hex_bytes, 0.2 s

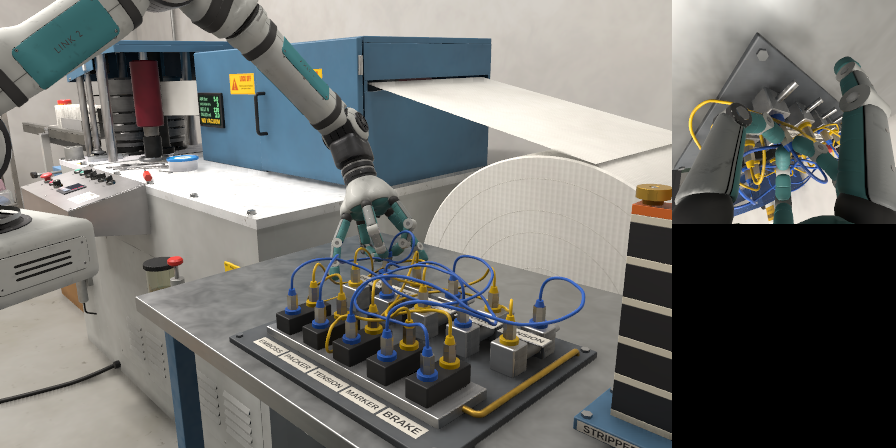R 78 312 927, 26 82 -51, 37 -57 -73, 16, tips 0 -13 129, 89 -29 146, 12 13 132, -12 14 132, -89 -29 145. Base. Camera 1189, -1 26 97, 100 3 0

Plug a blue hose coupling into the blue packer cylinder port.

800800800800800800FEA800800800800800800800800800800800800800800800800800800
